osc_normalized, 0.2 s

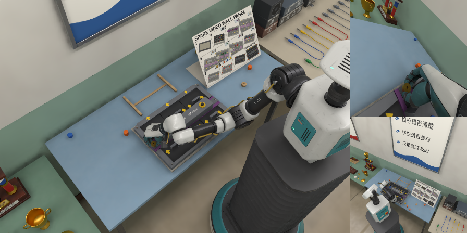R 479 -393 56, 0 1 -100, 73 -68 -1, 17, tips 15 30 124, 24 63 125, 6 62 125, -10 41 57, -21 41 53. Base. Camera 711 329 1367, -24 -51 -82, -90 44 -1

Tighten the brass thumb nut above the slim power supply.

[0.003, -0.002, 0.000, -0.012, 0.005, -0.685, 0.95, 0.000, 0.000, 0.000, 0.000, 0.000, 0.000, 0.000, 0.000, 0.000, -0.006, 0.005, -0.003, -0.002, 0.005, -0.011, 0.000, 0.000, 0.000]
